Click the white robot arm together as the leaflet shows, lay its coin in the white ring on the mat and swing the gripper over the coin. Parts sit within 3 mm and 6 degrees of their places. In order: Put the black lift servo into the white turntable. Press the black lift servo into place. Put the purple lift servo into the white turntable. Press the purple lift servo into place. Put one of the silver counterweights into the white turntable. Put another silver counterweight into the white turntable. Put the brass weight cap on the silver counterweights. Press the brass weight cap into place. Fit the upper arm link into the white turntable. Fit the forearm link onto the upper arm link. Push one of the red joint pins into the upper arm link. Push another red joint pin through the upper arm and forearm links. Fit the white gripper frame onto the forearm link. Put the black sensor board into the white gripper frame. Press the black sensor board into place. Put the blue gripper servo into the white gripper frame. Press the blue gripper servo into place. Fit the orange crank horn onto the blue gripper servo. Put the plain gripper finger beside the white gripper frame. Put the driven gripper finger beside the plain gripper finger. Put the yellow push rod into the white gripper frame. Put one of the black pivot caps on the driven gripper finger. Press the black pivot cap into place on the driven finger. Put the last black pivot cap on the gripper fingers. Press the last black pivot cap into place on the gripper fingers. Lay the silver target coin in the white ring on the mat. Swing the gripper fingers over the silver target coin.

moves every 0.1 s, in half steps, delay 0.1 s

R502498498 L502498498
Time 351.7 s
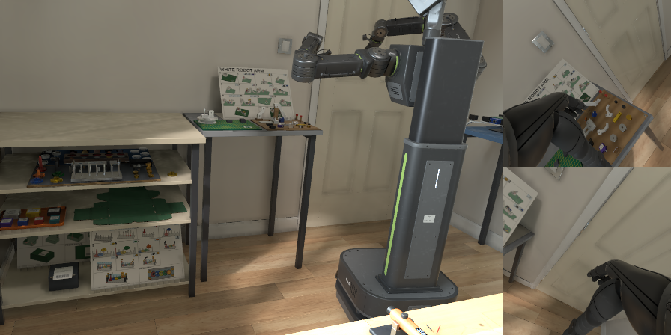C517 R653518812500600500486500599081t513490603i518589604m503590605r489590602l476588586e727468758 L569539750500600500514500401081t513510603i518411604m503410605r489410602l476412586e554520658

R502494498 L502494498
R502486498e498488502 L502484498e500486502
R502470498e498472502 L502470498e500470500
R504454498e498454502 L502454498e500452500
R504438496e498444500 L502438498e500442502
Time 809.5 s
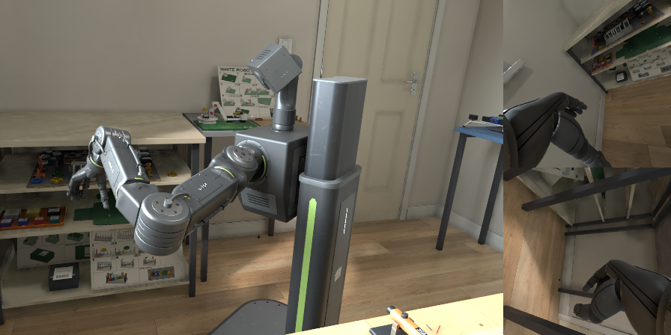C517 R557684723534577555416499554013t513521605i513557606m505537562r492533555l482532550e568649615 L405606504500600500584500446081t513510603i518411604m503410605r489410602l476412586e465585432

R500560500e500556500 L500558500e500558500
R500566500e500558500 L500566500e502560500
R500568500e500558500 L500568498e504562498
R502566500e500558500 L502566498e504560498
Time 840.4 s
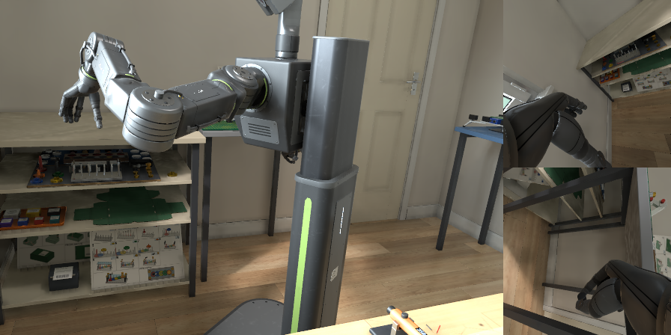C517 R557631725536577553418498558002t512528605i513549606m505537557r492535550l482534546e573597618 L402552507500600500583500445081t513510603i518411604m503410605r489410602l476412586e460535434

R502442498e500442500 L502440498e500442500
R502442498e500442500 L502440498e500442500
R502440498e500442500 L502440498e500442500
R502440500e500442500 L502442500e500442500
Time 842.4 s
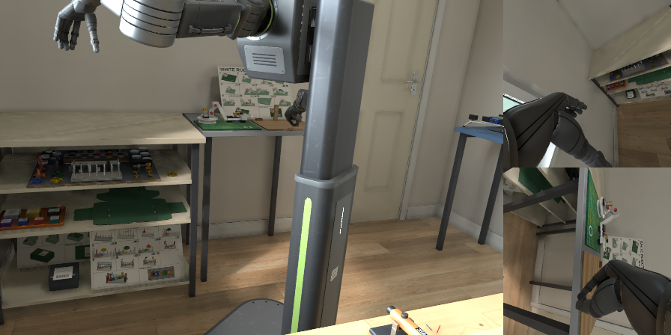C517 R557586726536577553418498558002t512528605i513549606m505537557r492535550l482534546e573552618 L402508507500600500583500445081t513510603i518411604m503410605r489410602l476412586e460490434

R502466498e498454500 L502464498e504456498
R502474500e500468500 L502474498e502468498
R502482500e500482500 L502482498e500482500
hold
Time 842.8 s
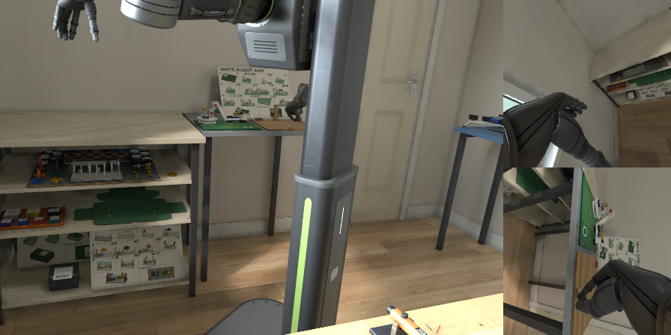C517 R557581725536577553418498558002t512528605i513549606m505537557r492535550l482534546e573544618 L402502507500600500583500445081t513510603i518411604m503410605r489410602l476412586e461483434

hold
hold
hold
R493498487496496504500 L502498500
R483496472491494505500
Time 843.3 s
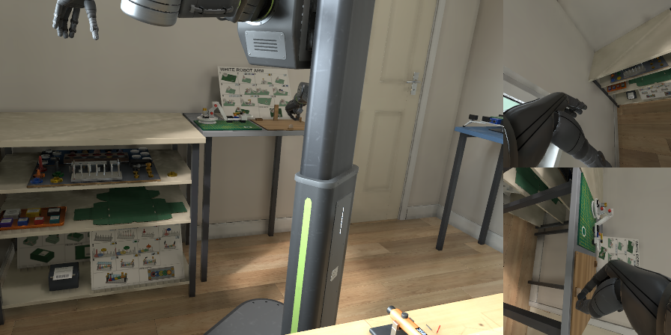C517 R557580725536577553418498558002t512528605i513549606m505537557r492535550l482534546e573543618 L402502507500600500583500445081t513510603i518411604m503410605r489410602l476412586e461482434

R468494455487488509500
R458492440483484512500
R445490422476480516500
R435490407470476517500e517504467
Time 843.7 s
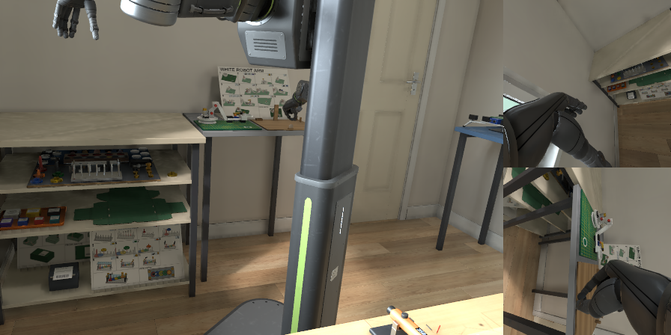C517 R552580719529582549415498553002t512528605i513549606m505537557r492535550l482534546e575544615 L402502507500600500583500445081t513510603i518411604m503410605r489410602l476412586e461482434

R428488397464472519500t501508498i501492498e513504469
R424488392462470518500t501509497i501492497
R420488390460470516500t501510497i501491497m500501499
R420488390460470516500i501490496r500500499l500500499e519496488
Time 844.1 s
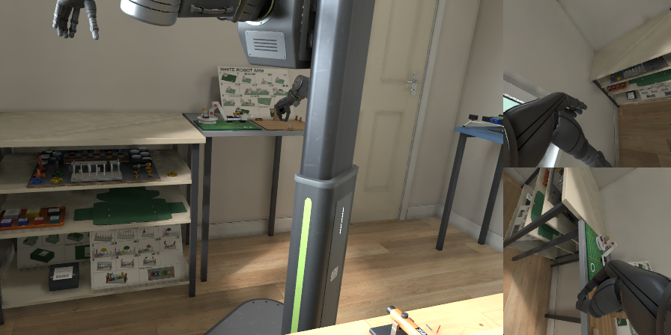C517 R540578703515592537409498540002t513528605i513549606m505537557r492535550l482534546e577544610 L402502507500600500583500445081t513510603i518411604m503410605r489410602l476412586e461482434

R418488390458470514500i502490497m500501498e542482502
R418490390458470514500r500500498e560468520
R418490390457470512500l500500499e569456539
R418492388457470510500e558456548
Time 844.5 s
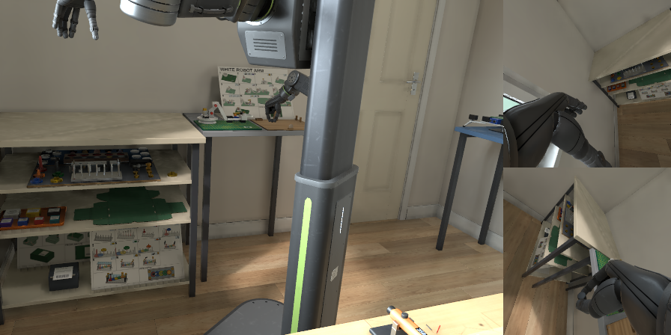C517 R527577686503598519403498526002t512528605i514549606m505538555r492535549l482534545e582543609 L402502507500600500583500445081t513510603i518411604m503410605r489410602l476412586e461482434

R418490388455470508500e547454559
R418492388455470506500e532454565
R418492388455470506500e510464563
R418492388455470504500e494470566
